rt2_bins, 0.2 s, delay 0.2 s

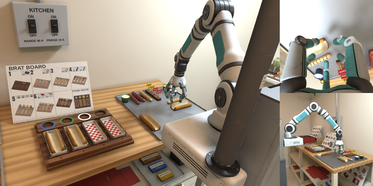R 573 -227 94, 0 0 -100, 99 15 0, 70, tips 0 -43 147, 41 -13 147, 25 34 147, -25 34 146, -41 -14 146. Base. Camera -286 631 688, 74 -51 -44, -53 -84 9

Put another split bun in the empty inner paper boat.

0 129 112 122 128 128 120 143 128 128 128 128 128 128 128 128 128 128 128 128 128 128 128 128 128 128
